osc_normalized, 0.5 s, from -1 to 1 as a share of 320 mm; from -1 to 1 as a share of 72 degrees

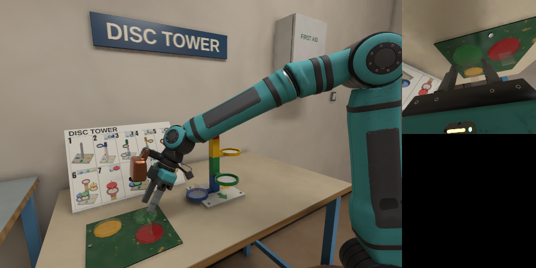R 350 617 47, -10 51 -85, -98 -19 0, 54. Camera -235 631 369, 93 -31 -18, -32 -95 -2

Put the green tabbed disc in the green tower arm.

[-0.001, 0.003, -0.003, 0.000, -0.003, 0.000, 0.01]
